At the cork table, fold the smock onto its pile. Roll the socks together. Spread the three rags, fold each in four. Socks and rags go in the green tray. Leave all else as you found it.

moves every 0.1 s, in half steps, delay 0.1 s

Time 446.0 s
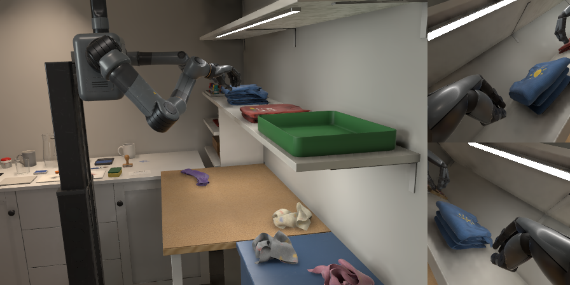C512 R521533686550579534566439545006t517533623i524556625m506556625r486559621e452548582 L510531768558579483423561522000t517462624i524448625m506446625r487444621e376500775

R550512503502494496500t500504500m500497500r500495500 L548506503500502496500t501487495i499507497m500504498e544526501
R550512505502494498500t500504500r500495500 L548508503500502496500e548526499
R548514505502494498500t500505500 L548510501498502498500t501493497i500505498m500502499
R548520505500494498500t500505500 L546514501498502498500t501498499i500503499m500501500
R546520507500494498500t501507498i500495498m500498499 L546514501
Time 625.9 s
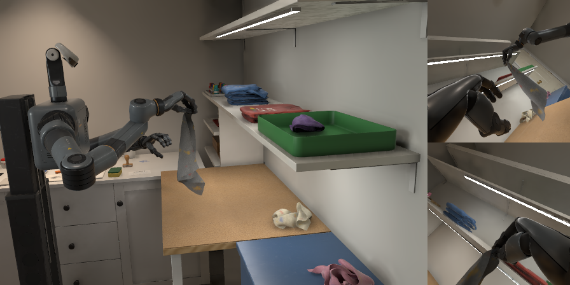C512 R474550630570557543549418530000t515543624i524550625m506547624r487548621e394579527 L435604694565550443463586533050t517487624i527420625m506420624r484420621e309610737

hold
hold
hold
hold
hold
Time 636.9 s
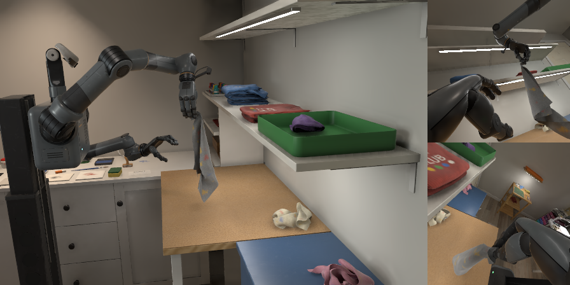C512 R476556639507599514488514402000t516543624i524551625m506547624r487548621e413502593 L443604689576536446454589494069t517496624i527411625m506410624r484410621e309614732

R501500516506508496500e491492515 L517504483476480504500
R503498516506508494500e493494514 L515504483476480504500
R503498516506508494500e493494514 L513502481476480504500
R501500514506508496500e493496516 L513502481476480504500
R501500514506508496500e493496516 L513504481476480504500
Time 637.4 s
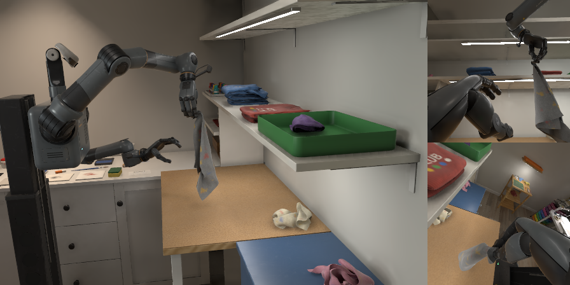C512 R477556644512597518481521404000t516543624i524551625m506547624r487548621e411500598 L448604685585527454454581464069t517496624i527411625m506410624r484410621e313617730

R503500516506508496500e497498512 L513504481476480504500
R503500516506508496500 L513502479476480504500
R501500516508508497500 L511502479476480504500
R501500516508508497500 L511502479476480504500
R503500516506508498500 L511502479476480504500e516518443
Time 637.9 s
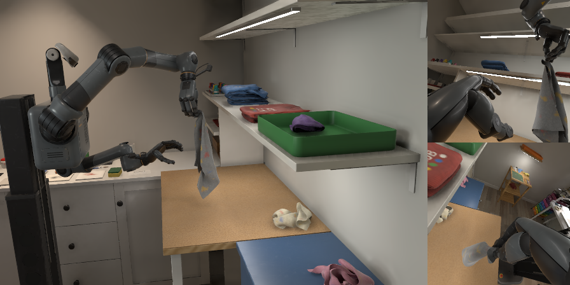C512 R478556649518595524474528408000t516543624i524551625m506547624r487548621e411500600 L452605680592521466461566435069t517496624i527411625m506410624r484410621e315624713

R503500516506508498500 L511502479476480504500e525514460
R503500516508508497500 L511504479476480504500e530512470
R501500516510508497500 L511502479476482504500e534512470
R501500516510508497500 L512502477476482504500e536510470
R503498516508508497500e495496510 L512502477474480504500e542510473
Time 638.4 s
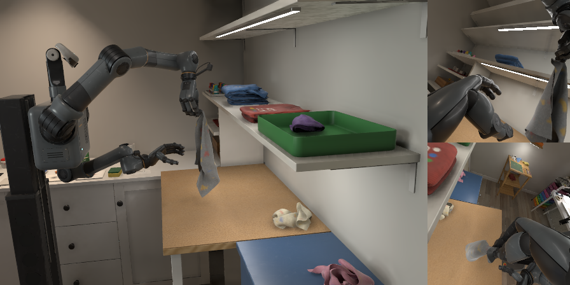C512 R479556654522593530468536412000t516543624i524551625m506547624r487548621e411500602 L456606675596519479473546416069t517496624i527411625m506410624r484410621e322628701

R503500516508508497500e489492517 L510504477476480504500e544508473
R503500516510508497500e483490519 L510504477476480506500e544506471
R501500516510508499500e483488519 L510502477476480506500e546504469
R501498514510508497500e485490519 L510502475476480504500e548502469
R501500514510508497500e485492517 L510504477476480504500e548500471
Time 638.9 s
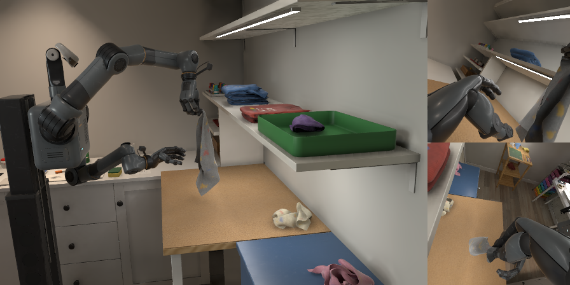C512 R479556659527589536462544418000t516543624i524552625m506547624r487548621e408498606 L459607669598520493489523403069t517496624i527411625m506410624r484410621e333630693

R503500516510508497500e487494517 L508504476476480504500e548498471
R503498514508508499500e489494517 L507502478478484504500e548496479
R501500512508506499500e489496513 L505502482482488505500e543496487
R501500508506504498500e491496507 L505502488488490503500e533496490
R500500504504502498500e496498506 L503502490492492501500e524496494
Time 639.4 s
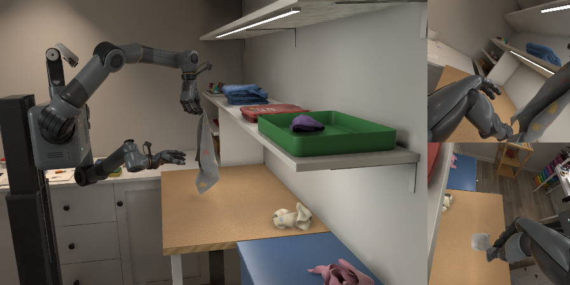C512 R480556662531586541458551425000t516543624i524552625m506547624r487548621e404497610 L460608664597523504503503400069t517496624i527411625m506410624r484410621e346629687

R500498502 Le514498497
hold
hold
hold
hold
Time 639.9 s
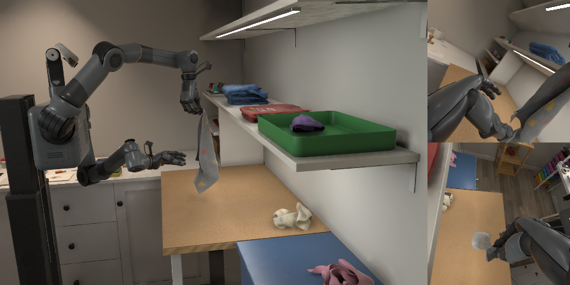C512 R480556663532585542458553426000t516543624i524552625m506547624r487548621e403496611 L461608663597524506506500400069t517496624i527411625m506410624r484410621e349629686

hold
hold
hold
hold
hold
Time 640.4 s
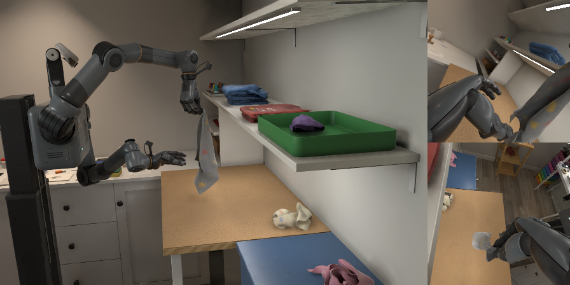C512 R480556663532585542458553426000t516543624i524552625m506547624r487548621e404496611 L461608663597524506506500400069t517496624i527411625m506410624r484410621e349629686

hold
hold
hold
hold
hold
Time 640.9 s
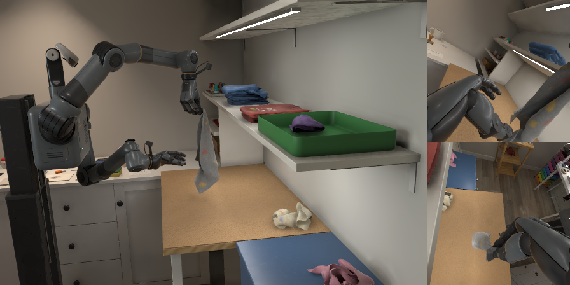C512 R480556663532585542458553426000t516543624i524552625m506547624r487548621e404496611 L461608663597524506506500400069t517496624i527411625m506410624r484410621e349629686

hold
hold
hold
hold
hold
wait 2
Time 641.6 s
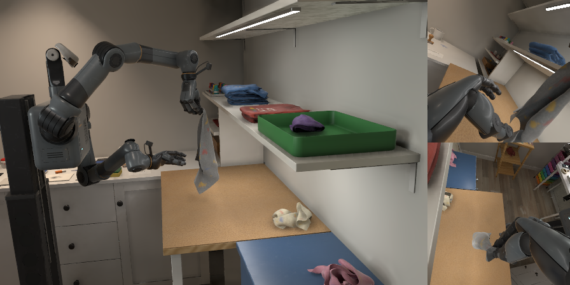C512 R480556663532585542458553426000t516543624i524552625m506547624r487548621e404496611 L461608663597524506506500400069t517496624i527411625m506410624r484410621e349629686

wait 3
L502500500t500495500i499506500m500505500r500505500e510500505
L506500500t500490500i499511500m500511500r501510500e517498511
L512500501t500488500i499512500m500512500r501512500e521498513
L514500503498500502500t500489500i499511500m500512500r501512500e525498512
L514500503t500492500i500505500m500505500r500505500e523498512
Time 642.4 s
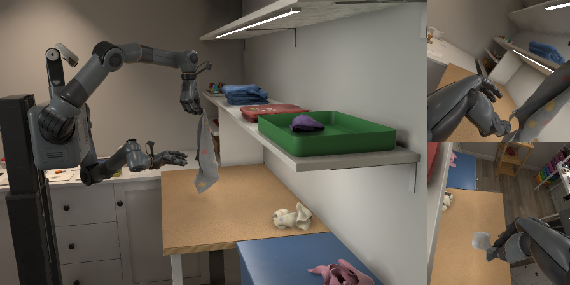C512 R480556663532585542458553426000t516543624i524552625m506547624r487548621e404496611 L463608663597524506506500400048t517486624i526422625m506421624r485421621e352629688

L514500501t500498500i500504500m500504500r500504500e523496512
L516500501t500498500e523496514
L514502503i500502500e523496514
L514500505t501492498i500505499m500503499e523494514
L514500503t500498500i500501500m500501500e523494514
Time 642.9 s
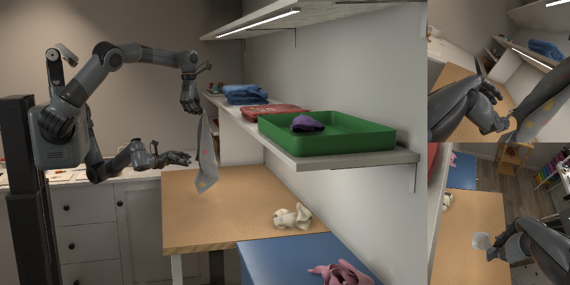C512 R480556663532585542458553426000t516543624i524552625m506547624r487548621e404496611 L467609663597525506506499400037t517481624i526427625m506427624r485426621e359628692

L516500503i500499500e523494514
L514502505m500499501e521494513
L514502505
L514500505
L514500507e514496507
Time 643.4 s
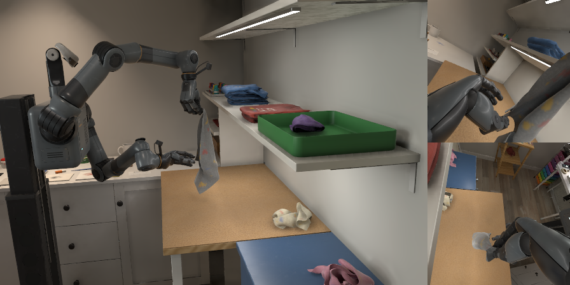C512 R480556663532585542458553426000t516543624i524552625m506547624r487548621e404496611 L471609665597524506506499400035t517479624i526427624m506427625r485427621e364626695

L512500507e517494515
L511500509e519494517
L511500509e517494515
L507500511e509496513
L503498514
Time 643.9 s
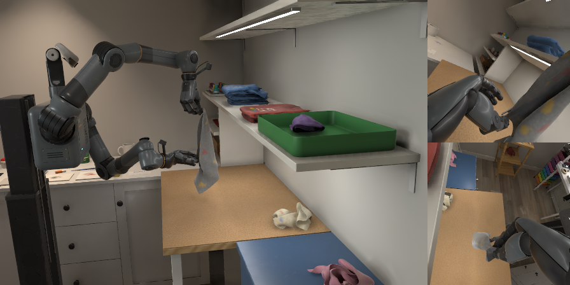C512 R480556663532585542458553426000t516543624i524552625m506547624r487548621e404496611 L474609667597524506506499400035t517479624i526427624m506427625r485427621e368625698

L501500514
L499500516
L499500516
L501500514
L503500512e505498514
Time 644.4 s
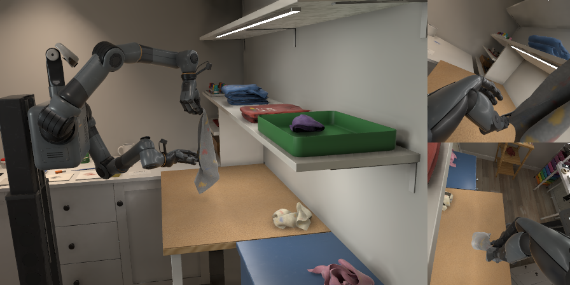C512 R480556663532585542458553426000t516543624i524552625m506547624r487548621e404496611 L474609671597525505506499400035t517479624i526427624m506427625r485427621e368625701

L505498512e513494519
L509498511e517492519
L511498509e517490515
L512500507
L508500505
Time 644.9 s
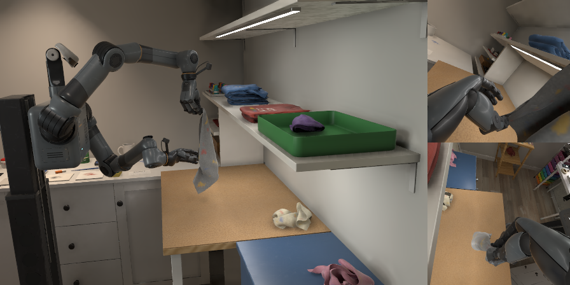C512 R480556663532585542458553426000t516543624i524552625m506547624r487548621e404496611 L477609674597524506506499400035t517479624i526427624m506427625r485427621e370624706

hold
hold
hold
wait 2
L500498496t500495500i500503500m500504500r500505500
L500498494t500494500i500504500m500505500
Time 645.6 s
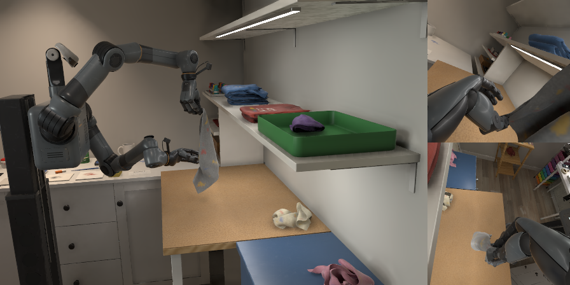C512 R480556663532585542458553426000t516543624i524552625m506547624r487548621e404496611 L477609674597525505506499400035t517479624i526427624m506427625r485427621e371623706

L500500494i500504500m500506500r500506500
L500500494502498500500t500495500i500504500m500506500r501506500
L500500494t500496500i500504500m500506500r501506500
L500500496t500496500i500504500m500506500r501506500
L500500496t500496500i500504500m500506500r501506500
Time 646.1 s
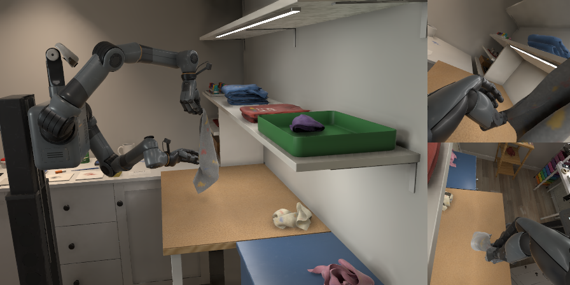C512 R480556663532585542458553426000t516543624i524552625m506547624r487548621e404496611 L478609672597525506507500400019t517471624i525434624m506436625r486436621e372623704

L498498494t500495500i500504500m500506500r501506500
L498498494t500495500i500504500m500506500r501506500
L500500494t500495500i500504500m500506500r501506500
Lt500495500i500504500m500506500r501506499
Lt500495500i500505500m500506500r501506499
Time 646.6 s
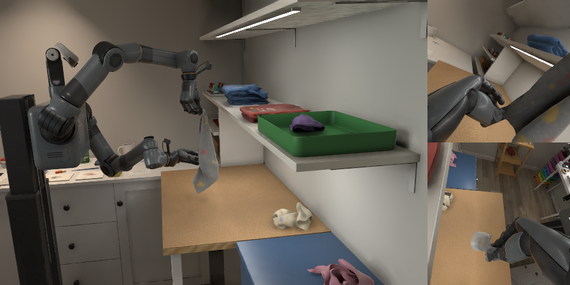C512 R480556663532585542458553426000t516543624i524552625m506547624r487548621e404496611 L478609671597525507507500400005t517464624i525440625m506445625r487445621e372623703

Lt500495500i500505500m500506499r501506500
Lt500495500i500505500m500505499
Lt500494499i500505500
Lt500493500i499505500
Li499506499
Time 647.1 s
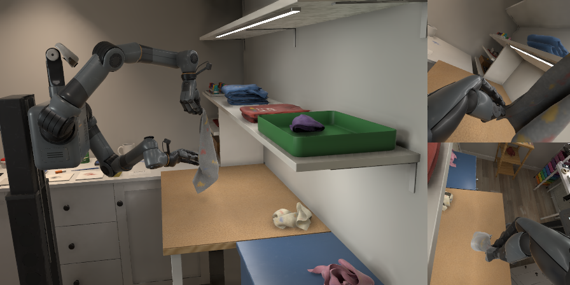C512 R480556663532585542458553426000t516543624i524552625m506547624r487548621e404496611 L478609671597525507507500400000t517460624i524445625m506452625r487452621e372623703

Lt500495499
Lt501484494i499511496m500505498
Lt503472488i499517493m500508496
Lt505465483i498521491m500510495
hold
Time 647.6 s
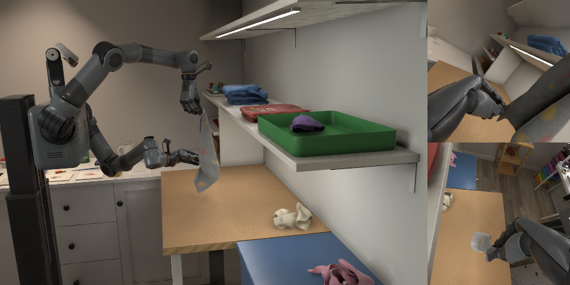C512 R480556663532585542458553426000t516543624i524552625m506547624r487548621e404496611 L478609671597525507507500400000t517457624i524447626m506453625r487452621e372623703

Lm500509495
hold
hold
hold
hold
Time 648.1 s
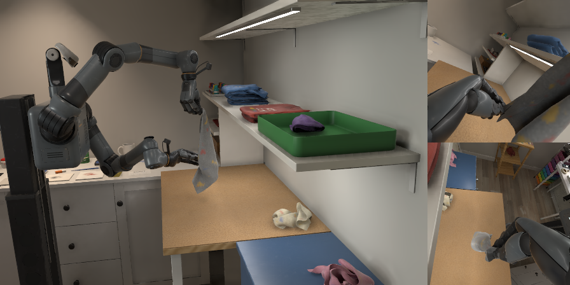C512 R480556663532585542458553426000t516543624i524552625m506547624r487548621e404496611 L478609671597525506507500400000t517456624i524447626m506453625r487452621e372623703

hold
hold
L494498502500502500500
L490496503500504502500
L483494509500506504500
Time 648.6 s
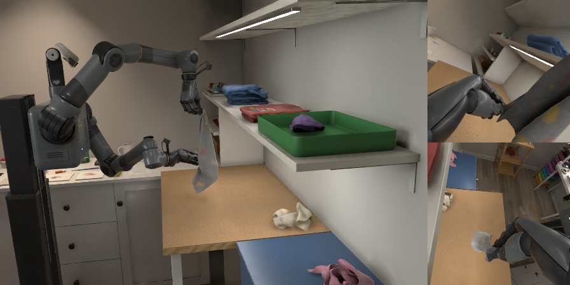C512 R480556663532585542458553426000t516543624i524552625m506547624r487548621e404496611 L477609671597525506506500400000t517456624i524447626m506453625r487452621e372623704

L479492513500506506500
L477490518500510506500
L476486522499512508500
L476484526499514510500e477500541
L480482529501514508500
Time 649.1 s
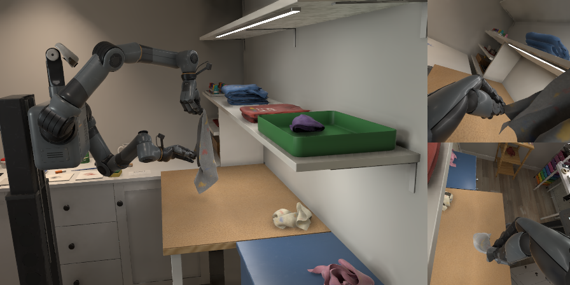C512 R480556663532585542458553426000t516543624i524552625m506547624r487548621e404496611 L471606675595531497496500400000t517455624i524447626m506453625r487452621e366624710

L484482531501514508500i498521490
L486482531499514508500
L486482533499514508500
L488482533501514508500
L494484530502512506500
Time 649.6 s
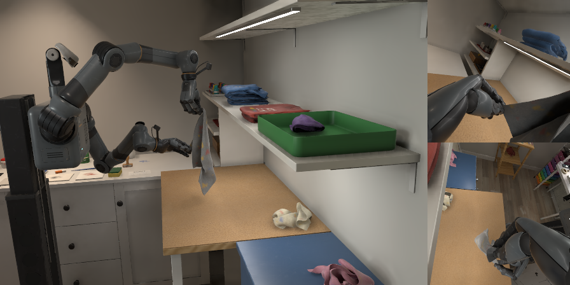C512 R480556663532585542458553426000t516543624i524552625m506547624r487548621e404496611 L466601684591539484483500402000t516455624i524446626m506453625r487452621e360624721

L496486524502510504500t505469484
R500500500 L497490518502508504500
L499492512500506502500
L500496506
hold
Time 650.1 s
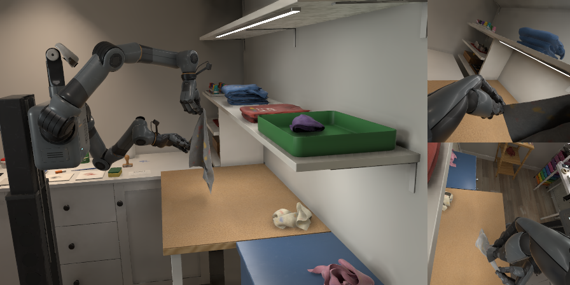C512 R480556663532585542458553426000t516543624i524552625m506547624r487548621e404496611 L465598689588542477475500403000t516454624i524446626m506453625r487452621e357622727

hold
hold
hold
hold
hold
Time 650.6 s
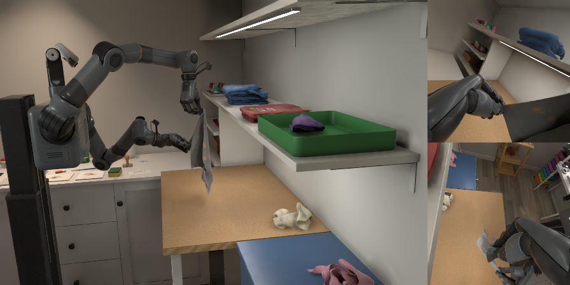C512 R480556663532585542458553426000t516543624i524552625m506547624r487548621e404496611 L465598689588542477475500403000t516454624i524446626m506453625r487452621e356622727

hold
hold
hold
hold
hold
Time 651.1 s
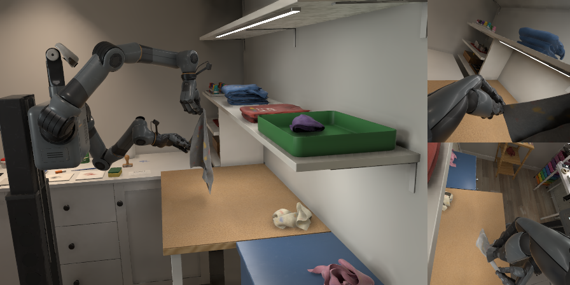C512 R480556663532585542458553426000t516543624i524552625m506547624r487548621e404496611 L465598689588542477475500403000t516454624i524446626m506453625r487452621e356622727

hold
hold
hold
hold
hold
hold
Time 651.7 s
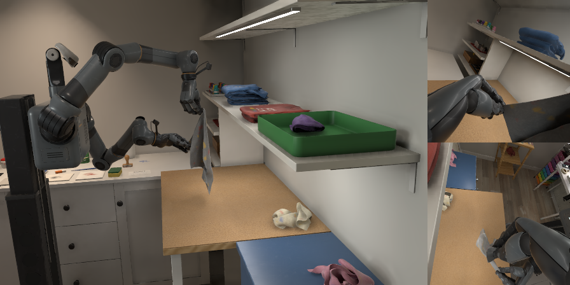C512 R480556663532585542458553426000t516543624i524552625m506547624r487548621e404496611 L465598689588542477475500403000t516454624i524446626m506453625r487452621e356622727

hold
hold
R502500500498496502500 L502500502502502498500
R504502498496492504500e514512497 L506500504506502496500
R506504498496488504500 L510500507508502495500
R510504499494482506500e524520494 L512500507511504491500
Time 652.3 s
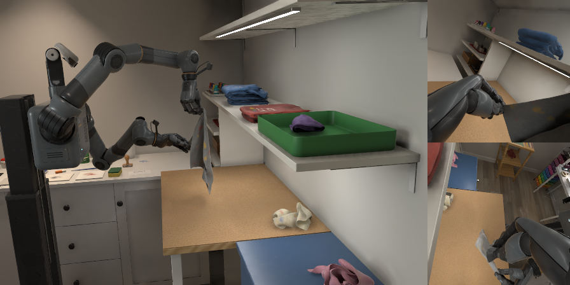C512 R481556663530586542459551424000t516543624i524552625m506547624r487548621e405497611 L466598689588541478474503403000t516454624i524446626m506453625r487452621e356621728

R510504499489478507500e530528496 L513500509515506489500
R512506497489474507500e526530506 L515500511517508487500
R514506497489472507500 L517498511517508487500
R514506497487472507500 L515498511519508487500
R512506497488472505500 L515496509519508487500
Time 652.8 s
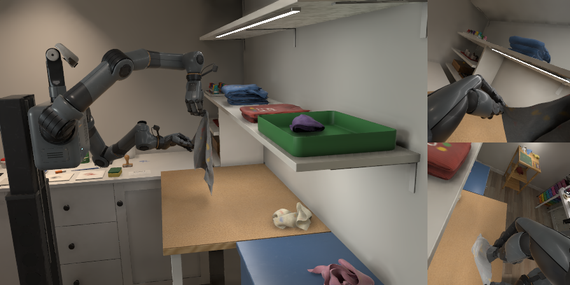C512 R483558662517590539472543414000t516543624i524551625m506547624r487548621e411505612 L469598691591535478470517406000t516454624i524446626m506453625r487452621e355619734

R512506497488472505500 L515498509517508487500
R510506495488472503500 L513496509517508487500
R510506495488472503500 L514496507517508487500
R510506495488472503500 L514496507517508487500
R510506495488470501500 L512496507517510489500
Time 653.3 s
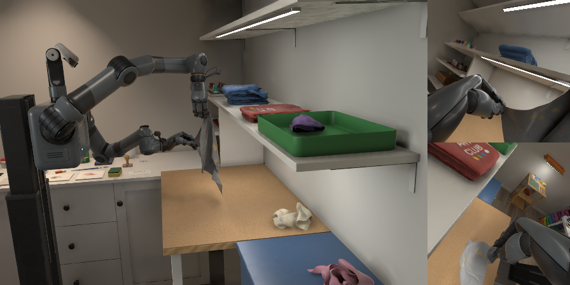C512 R486560660501595530498530405000t515543624i524551625m506547624r487548621e414511616 L474597694593527476467538414000t516454624i524446626m506453625r487452621e354615739

R509506493488470499500 L512496505517510489500
R505506492488472499500e494490498 L510494503517508489500
R503506490490472497500e490482493 L508494503517508489500
R503506490492470495500 L508494503517510489500
R503506490492470495500 L506492500517510489500
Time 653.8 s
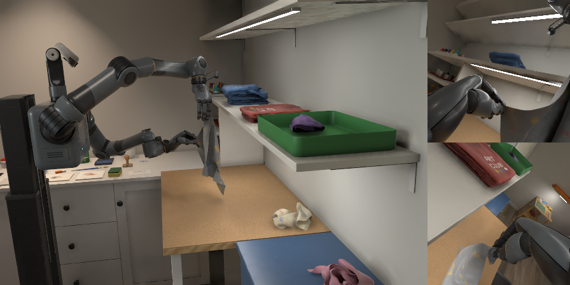C512 R488562658494598518525519405000t515543624i524551625m506547624r487548621e414510616 L478596695594522472465555424000t516454624i524447626m506453625r487452621e353612744

R503506490492470493500 L506492500517510491500
R503506488493470491500 L506492500517510493500
R501506486491472491500 L506492498514512495500
R499506486491472491500 L506490498514512495500
R499506486491472491500 L504490498514512495500
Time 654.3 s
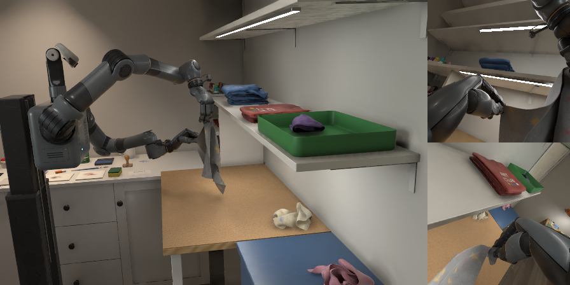C512 R489563655496599510549510414000t515543623i524551625m506547624r487548621e411503610 L479594695592519467463567436000t516454624i524447626m506453625r487452621e353608748

R501506486491472491500e483474481 L504490498514512497500
R501506484491472489500 L504488498516512497500
R499504484491472489500 L504486498516514499500
R499506484491474489500 L504488496514514499500
R499506484489474487500 L504488496514512499500
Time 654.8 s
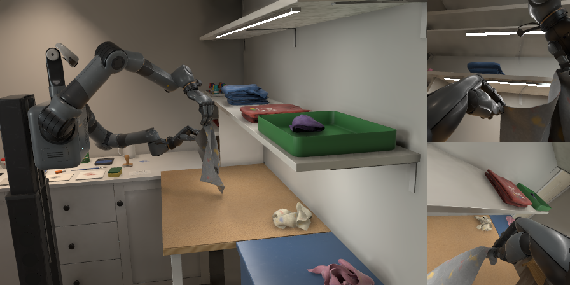C512 R489565651505600499573496432000t515543623i524551625m506547624r487548621e407497603 L480591694588522458458578453000t516454623i524446626m506452625r487452621e354601753

R499508482489474487500e490486469 L504488496516512499500
R499508484491472487500e499494458 L504486496516512501500
R501508484491472487500e505500452 L504488494514512501500
R499508484491474487500e507502452 L505486492514510501500
R499510484491474487500e509506451 L506488494516508501500
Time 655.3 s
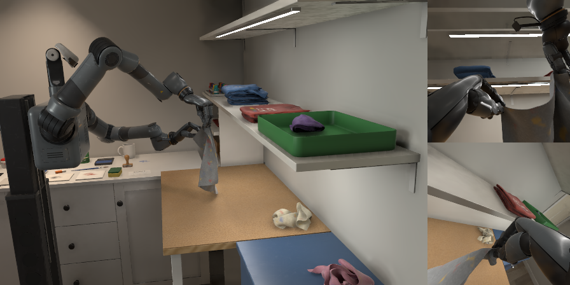C512 R490567646518598492586480454000t515543623i524551625m506547625r487548621e405494594 L481588692583528452454583469000t516454623i524446626m506452625r487452621e356594758

R499508484491474487500e510510449 L504486496516508499500
R499510484491474487500e510514447 L504486494514508499500
R499508486493474485500e512518441 L504488494514508501500
R499510486497472484500e512524437 L505488492516506501500
R499510486499472484500e510528435 L505486492516504501500
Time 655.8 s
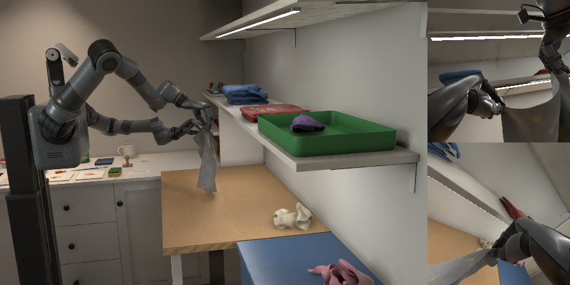C512 R490569642533594490591466478000t515543623i524551625m506547625r487548621e408497579 L483585691579535450452587485000t516454623i524446626m506452625r487452621e360585762

R499510484499474484500e511534433 L503488492514504501500
R499508484501474482500e509540432 L503486492514504501500
R499510486501474482500e507546430 L503488492516502501500
R499510486503474482500e505552432 L503488492516502501500
R501510486505474482500e500554434 L503488490514502503500
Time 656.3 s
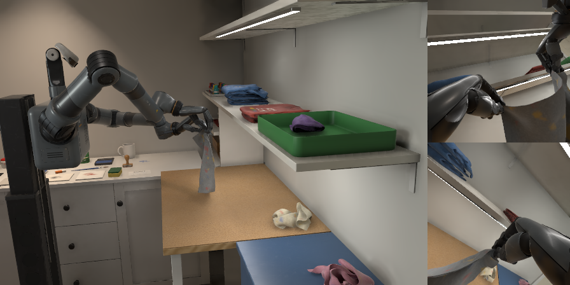C512 R490572638549587499587451501000t515543623i524550625m506547625r487548621e411507561 L484582689578543454451587499000t516454623i524446626m506452625r487452621e364575764

R499510486505474482500e496554436 L505488490514500503500
R499508486505474480500 L503488492514500503500
R501508486505474480500 L503488492514500503500
R501510486507474480500 L501486490516498503500e518450497
R501510488507476480500 L501488488514498503500e520436499
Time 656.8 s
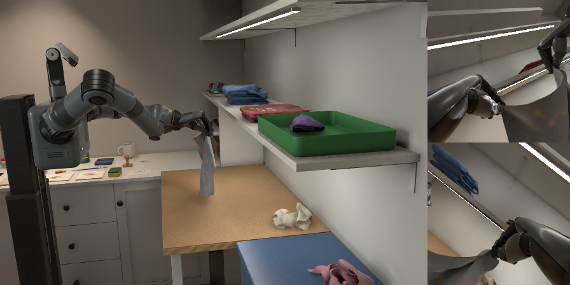C512 R491574635562577516574436519000t515543623i524550625m506547625r487548621e409520545 L484579686576550460449585511000t516454623i524446626m506452625r487452621e368563765

R501510486507476482500 L503488490514498503500e520430493
R501510486507478484500 L503490492512498503500e521432489
R503508488507482486500 L500492494510498501500e515434489
R502504494507486490500 L500492496508498501500e515448487
R500502498504490494500 L500494498506498502500e509464491
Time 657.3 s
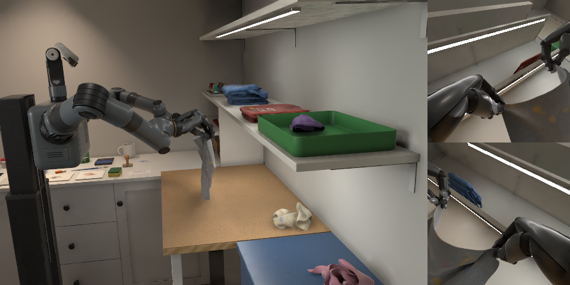C512 R491576632569565534558424528000t515543623i524550625m506547625r487548621e406529537 L485577684576556468447583519000t516453623i524446626m506452625r487452621e373546763

R500500500 Le504480494
R500500500500498498500
hold
hold
hold
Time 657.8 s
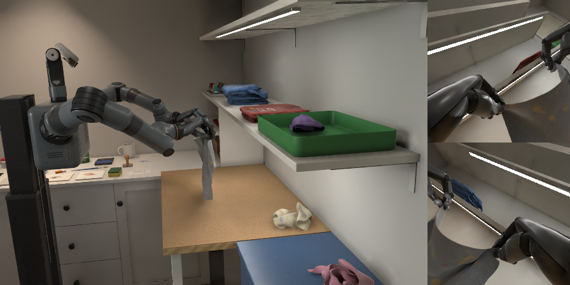C512 R491576632569562538554421530000t515543623i524550625m506547625r487548621e405530536 L485576684576558470446582521000t516453623i524446626m506452625r487452621e374541762

hold
hold
hold
hold
hold
